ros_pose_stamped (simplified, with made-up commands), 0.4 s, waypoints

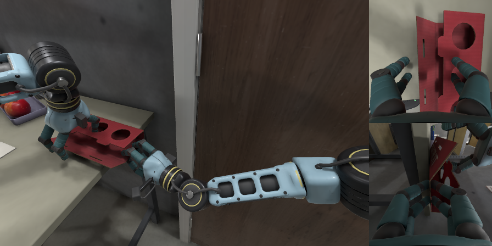R 470 203 3, 50 87 0, 0 1 100, 0, tips 19 -6 130, 19 5 130, -19 6 130, -19 -5 131. L 452 342 50, 15 30 -94, 95 -31 6, 79, tips 19 48 131, 19 -48 131, -19 -48 131, -19 49 131. Base. Head 7 37. Camera 139 12 373, 79 9 -61, 12 -99 0
right_pose: {position: {x: 0.4698, y: 0.2029, z: 0.0026}, orientation: {x: 0.180, y: 0.685, z: 0.681, w: 0.185}}
right_gripper: {position: 0.0000}
right_thumb: {thumb_x: 0.0188, thumb_y: -0.0058, thumb_z: 0.1299}
right_index: {index_x: 0.0186, index_y: 0.0053, index_z: 0.1303}
right_middle: {middle_x: -0.0186, middle_y: 0.0059, middle_z: 0.1304}
right_ring: {ring_x: -0.0186, ring_y: -0.0054, ring_z: 0.1307}
left_pose: {position: {x: 0.4522, y: 0.3419, z: 0.0495}, orientation: {x: -0.795, y: -0.582, z: -0.154, w: 0.078}}
left_gripper: {position: 0.0794}
left_thumb: {thumb_x: 0.0189, thumb_y: 0.0476, thumb_z: 0.1309}
left_index: {index_x: 0.0186, index_y: -0.0479, index_z: 0.1308}
left_middle: {middle_x: -0.0186, middle_y: -0.0479, middle_z: 0.1308}
left_ring: {ring_x: -0.0186, ring_y: 0.0490, ring_z: 0.1309}
base: {forward: 0.0000, left: 0.0000, turn_left: 0.000}
head: {pan: 0.121, tilt: 0.653}

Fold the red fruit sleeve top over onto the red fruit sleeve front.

right_pose: {position: {x: 0.4711, y: 0.2026, z: 0.0028}, orientation: {x: 0.171, y: 0.686, z: 0.686, w: 0.171}}
right_thumb: {thumb_x: 0.0188, thumb_y: 0.0181, thumb_z: 0.1156}
right_index: {index_x: 0.0186, index_y: -0.0336, index_z: 0.0974}
right_middle: {middle_x: -0.0186, middle_y: -0.0295, middle_z: 0.1028}
right_ring: {ring_x: -0.0186, ring_y: 0.0315, ring_z: 0.0990}
left_pose: {position: {x: 0.4631, y: 0.3376, z: 0.0354}, orientation: {x: -0.788, y: -0.575, z: -0.217, w: -0.016}}
left_gripper: {position: 0.0770}
left_thumb: {thumb_x: 0.0178, thumb_y: 0.0459, thumb_z: 0.1314}
left_index: {index_x: 0.0186, index_y: -0.0482, index_z: 0.1307}
left_middle: {middle_x: -0.0186, middle_y: -0.0482, middle_z: 0.1308}
left_ring: {ring_x: -0.0186, ring_y: 0.0451, ring_z: 0.1315}
base: {forward: 0.0000, left: 0.0001, turn_left: 0.000}
